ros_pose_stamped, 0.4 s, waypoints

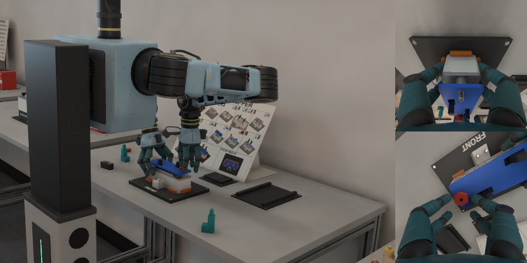R 349 0 918, 0 0 -100, 47 88 0, 33, tips 19 -25 131, 19 25 131, -19 25 131, -19 -25 131. L 333 142 868, 0 -34 -94, 100 1 0, 52, tips 19 34 131, 19 -34 131, -19 -34 131, -19 34 131. Base. Camera -663 -1141 1422, 66 71 -25, 74 -67 4
right_pose: {position: {x: 0.3490, y: -0.0003, z: 0.9178}, orientation: {x: -0.245, y: -0.970, z: 0.000, w: 0.001}}
right_gripper: {position: 0.0334}
right_thumb: {thumb_x: 0.0191, thumb_y: -0.0247, thumb_z: 0.1309}
right_index: {index_x: 0.0186, index_y: 0.0248, index_z: 0.1306}
right_middle: {middle_x: -0.0186, middle_y: 0.0251, middle_z: 0.1312}
right_ring: {ring_x: -0.0186, ring_y: -0.0255, ring_z: 0.1312}
left_pose: {position: {x: 0.3327, y: 0.1419, z: 0.8678}, orientation: {x: 0.694, y: 0.699, z: -0.121, w: 0.123}}
left_gripper: {position: 0.0517}
left_thumb: {thumb_x: 0.0189, thumb_y: 0.0341, thumb_z: 0.1309}
left_index: {index_x: 0.0186, index_y: -0.0338, index_z: 0.1310}
left_middle: {middle_x: -0.0186, middle_y: -0.0340, middle_z: 0.1308}
left_ring: {ring_x: -0.0186, ring_y: 0.0339, ring_z: 0.1310}
base: {forward: 0.0000, left: 0.0000, turn_left: 0.000}

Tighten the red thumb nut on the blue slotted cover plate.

right_pose: {position: {x: 0.3513, y: 0.0039, z: 0.9175}, orientation: {x: -0.118, y: -0.993, z: 0.000, w: 0.001}}
right_gripper: {position: 0.0335}
right_thumb: {thumb_x: 0.0191, thumb_y: -0.0255, thumb_z: 0.1309}
right_index: {index_x: 0.0186, index_y: 0.0255, index_z: 0.1310}
right_middle: {middle_x: -0.0186, middle_y: 0.0248, middle_z: 0.1312}
right_ring: {ring_x: -0.0186, ring_y: -0.0254, ring_z: 0.1313}
left_pose: {position: {x: 0.3331, y: 0.1418, z: 0.8683}, orientation: {x: 0.692, y: 0.700, z: -0.122, w: 0.123}}
left_gripper: {position: 0.0364}
left_thumb: {thumb_x: 0.0192, thumb_y: 0.0149, thumb_z: 0.1275}
left_index: {index_x: 0.0176, index_y: -0.0019, index_z: 0.1209}
left_middle: {middle_x: -0.0196, middle_y: -0.0021, middle_z: 0.1208}
left_ring: {ring_x: -0.0196, ring_y: 0.0048, ring_z: 0.1229}
base: {forward: -0.0002, left: 0.0001, turn_left: 0.000}
